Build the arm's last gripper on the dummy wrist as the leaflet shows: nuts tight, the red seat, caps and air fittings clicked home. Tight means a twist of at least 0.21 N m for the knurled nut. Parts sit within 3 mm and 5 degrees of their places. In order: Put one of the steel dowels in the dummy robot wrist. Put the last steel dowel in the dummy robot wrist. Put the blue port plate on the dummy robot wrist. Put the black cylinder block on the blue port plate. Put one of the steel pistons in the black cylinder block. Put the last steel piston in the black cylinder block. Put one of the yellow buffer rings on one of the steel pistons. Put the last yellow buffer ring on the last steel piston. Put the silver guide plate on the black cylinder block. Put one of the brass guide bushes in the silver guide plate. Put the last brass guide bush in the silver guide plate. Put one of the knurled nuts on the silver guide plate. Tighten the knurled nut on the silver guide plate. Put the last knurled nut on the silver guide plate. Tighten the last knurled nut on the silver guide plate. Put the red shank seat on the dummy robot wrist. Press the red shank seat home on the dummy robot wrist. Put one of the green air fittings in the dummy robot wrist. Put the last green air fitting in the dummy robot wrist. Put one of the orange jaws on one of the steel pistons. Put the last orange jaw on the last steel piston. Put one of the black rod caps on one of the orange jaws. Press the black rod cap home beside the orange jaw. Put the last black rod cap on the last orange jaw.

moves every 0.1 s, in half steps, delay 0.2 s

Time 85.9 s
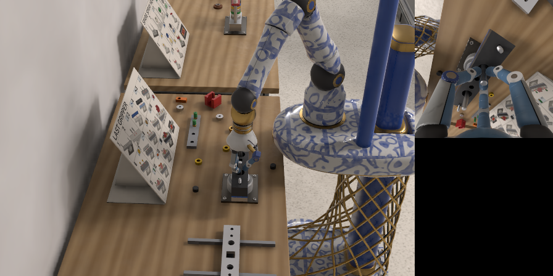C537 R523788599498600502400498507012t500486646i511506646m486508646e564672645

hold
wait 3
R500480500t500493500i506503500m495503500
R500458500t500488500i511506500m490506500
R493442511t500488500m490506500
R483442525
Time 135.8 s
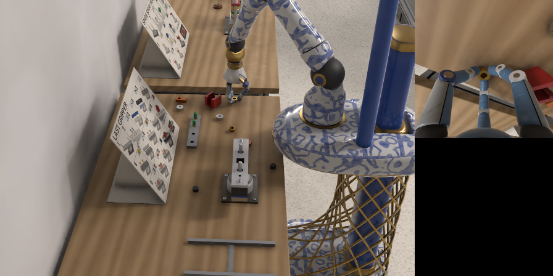C537 R522818743500600500400500507018t500483646i515508646m486509646e550687708

hold
R499486487
R501472471
R501466449
R502466428500500502500
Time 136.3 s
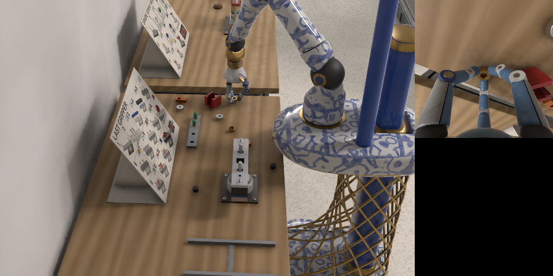C537 R522816741500600500400500507018t500483646i515508646m485509646e551686707

R500466411
R500464401
R501464397
R502464395
R502464395
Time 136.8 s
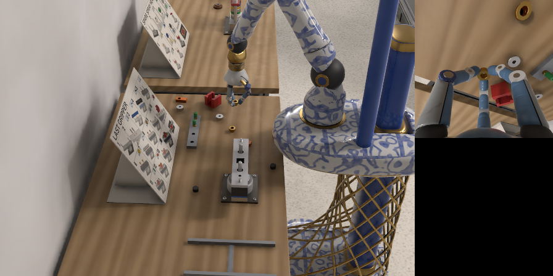C537 R522807719499600501400499507018t500483646i515508646m485509646e556676693

R502464395
R502464395
R502464395
R502464395
R499464397
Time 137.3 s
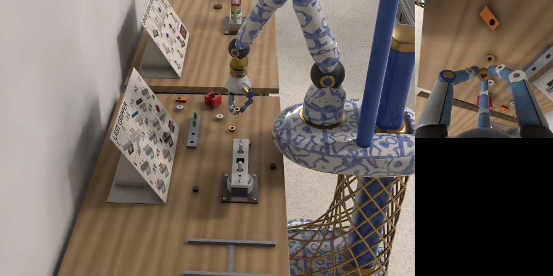C537 R523797691499600501400499507018t500483646i515508646m485509646e566668676

R500464395
R502464395
R502464395
R500464395
R500464395
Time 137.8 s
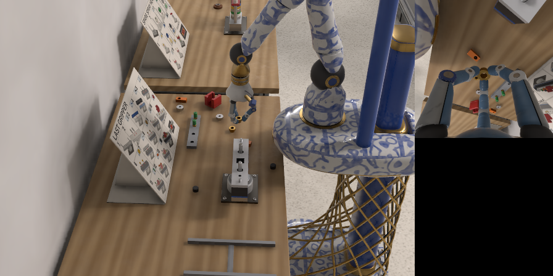C537 R524787664499600501400499507018t500483646i515508646m485509646e577664667

R499464397
R499466399
R500468401
R499474413
R499484430
